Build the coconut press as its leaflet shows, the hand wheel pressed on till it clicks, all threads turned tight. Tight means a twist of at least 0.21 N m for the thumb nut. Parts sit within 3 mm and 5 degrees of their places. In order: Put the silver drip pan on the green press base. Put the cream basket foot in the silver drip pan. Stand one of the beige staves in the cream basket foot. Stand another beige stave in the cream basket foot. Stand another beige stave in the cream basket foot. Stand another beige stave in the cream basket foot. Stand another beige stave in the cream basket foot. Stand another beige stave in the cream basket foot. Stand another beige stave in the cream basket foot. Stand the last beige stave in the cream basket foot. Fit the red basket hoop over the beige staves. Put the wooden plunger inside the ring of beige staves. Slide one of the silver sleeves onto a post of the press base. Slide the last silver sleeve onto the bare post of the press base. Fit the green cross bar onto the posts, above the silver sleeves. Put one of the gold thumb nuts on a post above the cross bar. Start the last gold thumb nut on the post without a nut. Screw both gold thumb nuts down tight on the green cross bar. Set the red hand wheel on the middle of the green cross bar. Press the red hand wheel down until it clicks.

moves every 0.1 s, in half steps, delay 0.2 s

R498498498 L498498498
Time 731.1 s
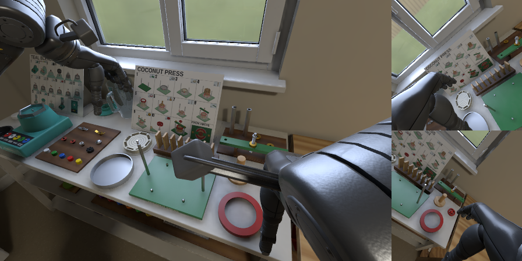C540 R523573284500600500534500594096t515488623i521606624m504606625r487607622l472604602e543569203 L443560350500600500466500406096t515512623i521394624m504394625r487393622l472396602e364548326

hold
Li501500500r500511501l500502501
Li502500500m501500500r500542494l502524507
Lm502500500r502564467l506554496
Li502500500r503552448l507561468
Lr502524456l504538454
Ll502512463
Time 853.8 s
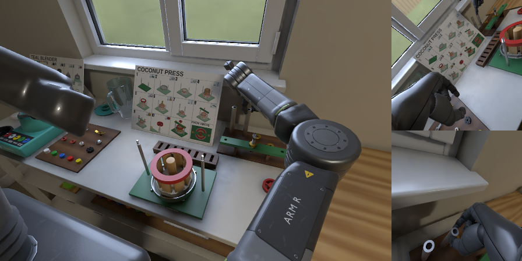C540 R548604400494596526594497533005t514531624i516558625m506544571r490540563l479539557e548564302 L393588367500600500429500429014t515474624i515433626m507457574r490460566l478461559e315575314

R488376490t503515496m500500497r500500497l500500498
R464372477500498502500m500500497r500500497l500500498
R438388465
R410420451498498502500t504516495m500500497r500501498l500501498
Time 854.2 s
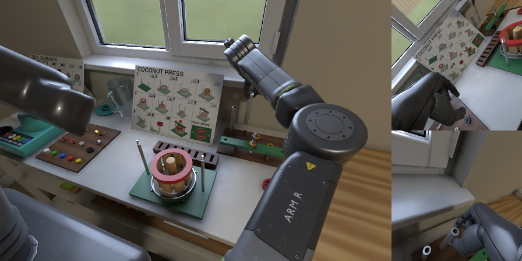C540 R542578397493596526594498533005t515530624i516558625m507544567r490539559l479539554e544553301 L393588366500600500429500429014t515474624i515433626m507457574r490460566l478461559e315575314

R390446440498496502500
R381460435499496504500t503517495m500500497r500501498
R381462435499496504500
R379464435497496505500m500501498r499501499l500501499e462444490
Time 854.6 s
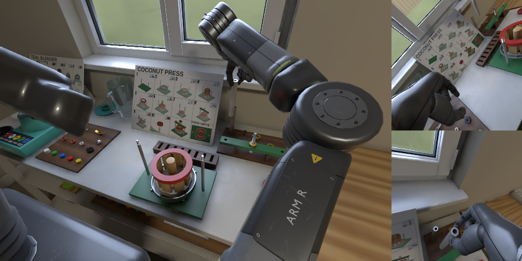C540 R519567385491596525593500536005t516530624i516558625m507544564r491540557l479540552e541545299 L393588366500600500429500429014t515474624i515433626m507457574r490460566l478461559e315575314

R379464433497496505500e448416476
R378462431497496505500e440420477
R381460433i503485494r500502499l500501499e440442489
R381464435497496505500e437460499
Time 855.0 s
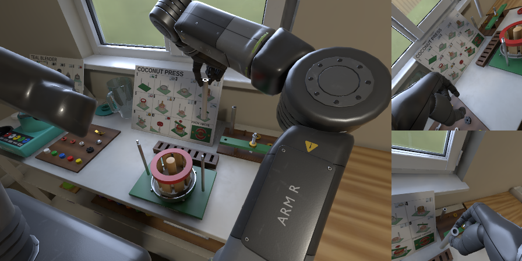C540 R493559371488596524592502538006t515530624i516558625m507545563r490541557l478541551e532530295 L393588366500600500429500429014t515474624i515433626m507457574r490460566l478461559e316575314

R379462435e431462498
R379464433497496505500e421454486
R381468435499496504500e419456484
R396492443499496504500e434474494
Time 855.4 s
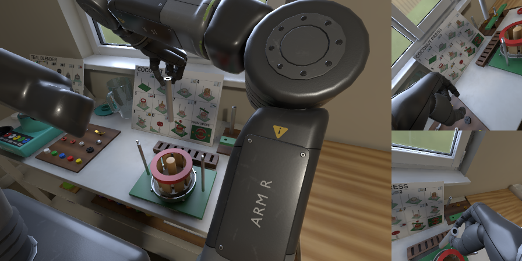C540 R470553359486596522592504540006t515531624i517558625m507545563r490543556l478542550e517521294 L393588367500600500429500429014t515474624i515433626m507457574r490460566l478461559e316575315

R418522454
R456548474498498502500
R482552489
R497534496
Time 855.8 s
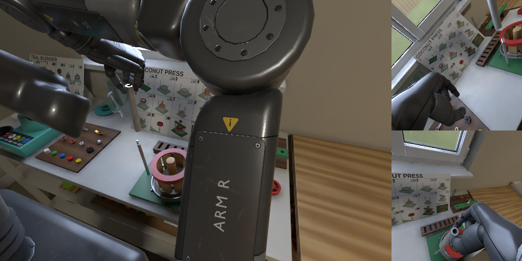C540 R452556350484596521591506542006t515531624i517558625m507545562r490543556l478542550e507518294 L393588366500600500429500429014t515474624i515433626m507457574r490460566l478461559e316575315

hold
hold
hold
Rt504517495
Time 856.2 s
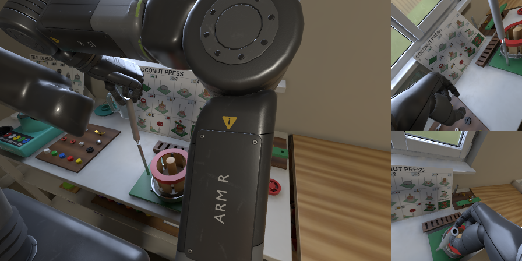C540 R452561350483596521591506542006t515531624i517558625m507545562r490543556l478542550e508519295 L393588366500600500429500429014t515474624i515433626m507457574r490460566l478461559e316575315

R504498497498502502500
R506496497498504502500
R504500497
R501506496
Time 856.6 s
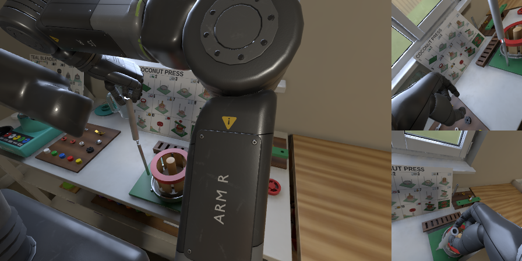C540 R452561350483596520591508541006t516531624i517558625m507545562r490543556l478542550e508519295 L393588366500600500429500429014t515474624i515433626m507457574r490460566l478461559e316575315

R501510496
R504508497
R504508499
R500496498
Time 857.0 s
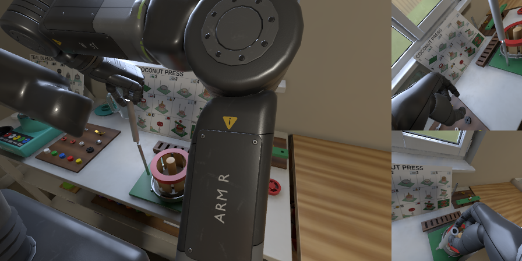C540 R452562350483596521591508540006t517531624i517558625m507545562r490543556l478542550e508520295 L393588366500600500429500429014t515474624i515433626m507457574r490460566l478461559e316575315

hold
hold
R501498496
hold
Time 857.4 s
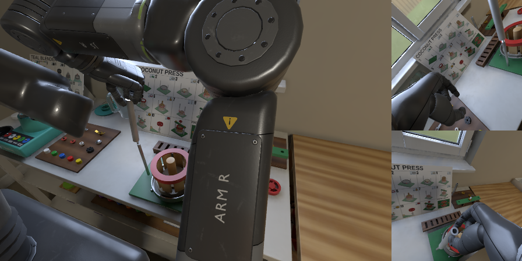C540 R452562350483596520591508540006t517531624i517558625m507545562r490543556l478542550e508520296 L393588367500600500429500429014t515474624i515433626m507457574r490460566l478461559e316575315

hold
R502490498500502500500
R502482498
R501484496
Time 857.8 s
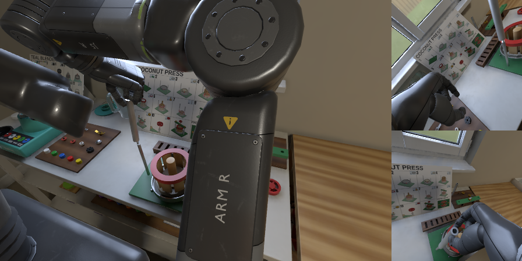C540 R452562350483596520591508540006t517531624i517558625m507545562r490543556l478542550e508519295 L393588366500600500429500429014t515474624i515433626m507457574r490460566l478461559e316575315

hold
hold
hold
R502500498
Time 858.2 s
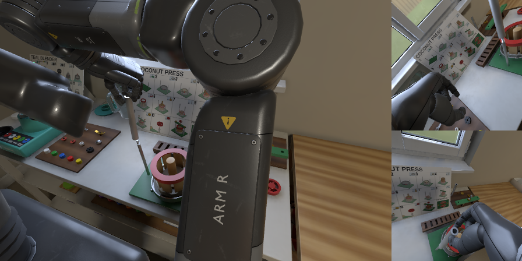C540 R452560350483596520592508540006t517531624i517558625m507545562r490543556l478542550e508519295 L393588366500600500429500429014t515474624i515433626m507457574r490460566l478461559e316575315

R502502498500500498500
R502504498
R502506498500500498500
R502508498
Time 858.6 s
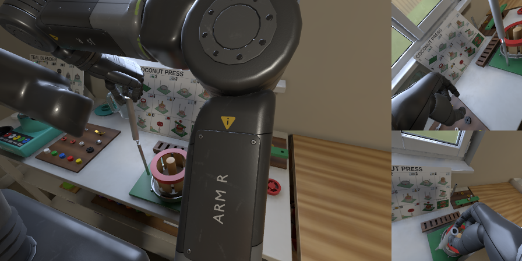C540 R452561350484597520592507540006t517531624i517558625m507545562r490543556l478542550e507519295 L393588366500600500429500429014t515474624i515433626m507457574r490460566l478461559e316575315

R502510498
R504510497
R504508497
R504508497
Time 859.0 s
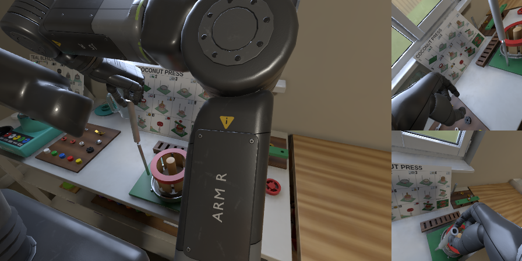C540 R453564350485597520592506540006t517531624i517558625m507545562r490543556l478542550e508520296 L393588366500600500429500429014t515474624i515433626m507457574r490460566l478461559e316575315

R502510498
R502510498
R501508496
R497508496502500498500
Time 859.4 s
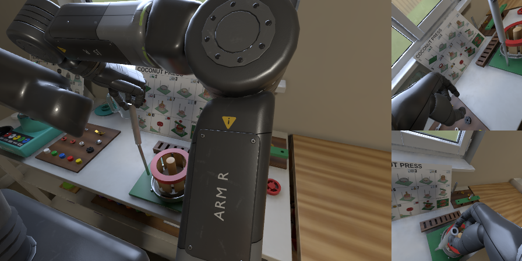C540 R453566350484597520592506540006t517531624i517558625m507545562r490543556l478542550e508521297 L393588366500600500429500429014t515474624i515433626m507457574r490460566l478461559e316575315

R495506495503500495500
R493506493503500495500
R495502495501500496500
hold
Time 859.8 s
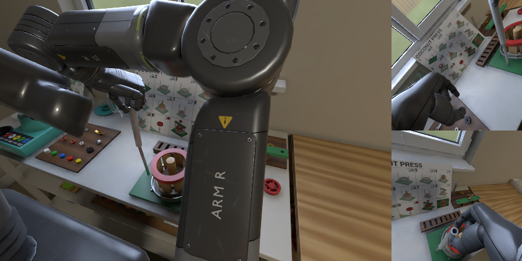C540 R452568350487597522592504540006t517531624i517558625m507545562r490543556l478542550e507521297 L393588366500600500429500429014t515474624i515433626m507457574r490460566l478461559e316575315

hold
hold
R493508491503500495500
R486520488506500489500i501486495
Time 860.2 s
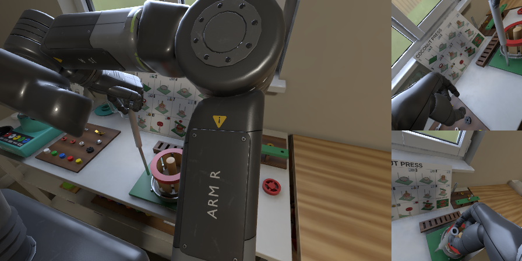C540 R451568349488597522592502540006t517531624i517558625m507545562r490543556l478542550e506520297 L393588366500600500429500429014t515474624i515433626m507457574r490460566l478461559e316575315

R486540490
R495558495
R502580498
R502596498500500500500e496542539
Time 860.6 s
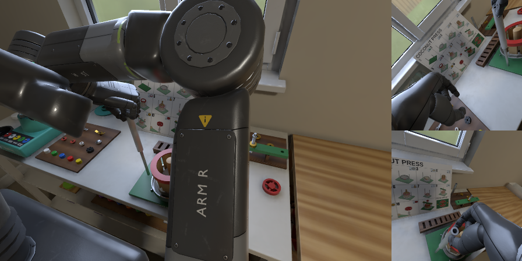C540 R449576348493597524592497540005t517531624i516558625m507545562r490543556l478542550e502522299 L393588366500600500429500429014t515474624i515433626m507457574r490460566l478461559e316575315

R499602496e495554547
R499594496e500564551
R502574498e503562544
R502552498e501546530
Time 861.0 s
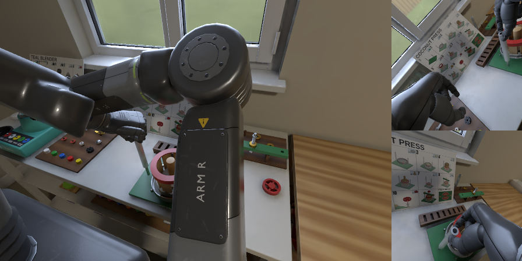C540 R449597348493597524592497540005t517531624i516559625m507545562r490543556l478542550e502532308 L393588367500600500429500429014t515474624i515433626m507457574r490460566l478461559e316575315

R502526498
Rt501516494i503485494
hold
hold
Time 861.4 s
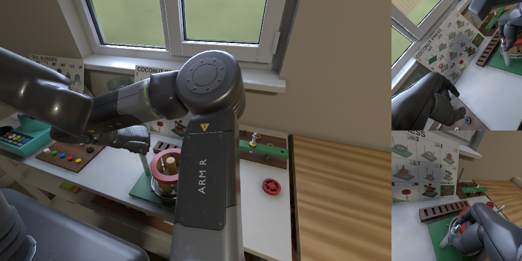C540 R449605348493597524592497540005t517531624i516558625m507545562r490543556l478542550e503538312 L393588366500600500429500429014t515474624i515433626m507457574r490460566l478461559e316575315

R502496498t501512496i501488496
Rt501504499i500496499
R502494498t501500500i500501500
R502490498t500499500i500501500
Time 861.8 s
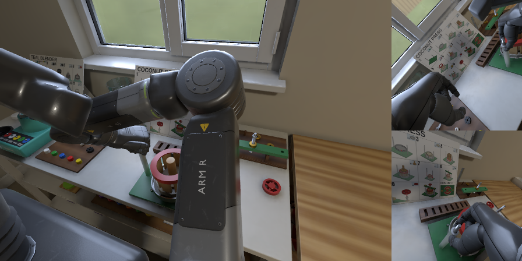C540 R449605348493597524592497540006t516531624i516559625m507545562r490543556l478542550e503538312 L393588366500600500429500429014t515474624i515433626m507457574r490460566l478461559e316575315

R500472498t501498500i500502500
R502446498i500502500
R506408499t500494500i500507500m500500502r500499501l500499501
R513386504t499493501i499510500r500499502l501497503e505436453
